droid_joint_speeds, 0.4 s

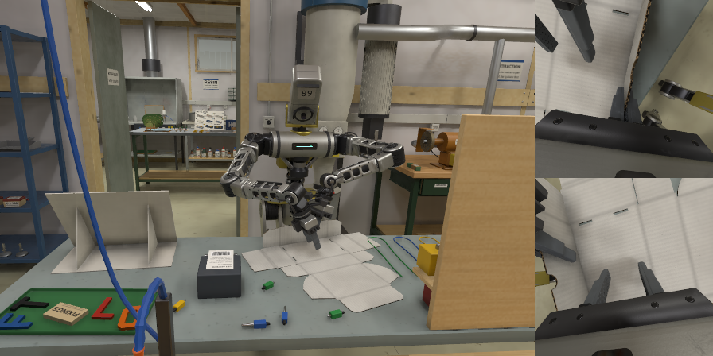R joints 63 26 -65 77 84 -83 -57, 498 -60 43, -9 40 -91, 98 21 0, 50. L joints 91 20 -110 109 73 -53 18, 394 -30 36, 17 -31 -94, -97 -24 -9, 3. Torso joints 395. Base. Camera 1518 -404 550, -96 16 -25, 16 99 2

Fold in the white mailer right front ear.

[0.10, 0.30, 0.06, 0.88, -0.15, -0.19, 1.11, 0.51, 0.03, 0.36, -0.06, 0.15, 0.14, 0.12, -0.60, 1.00, 0.001, 0.000, 0.000, 0.000]
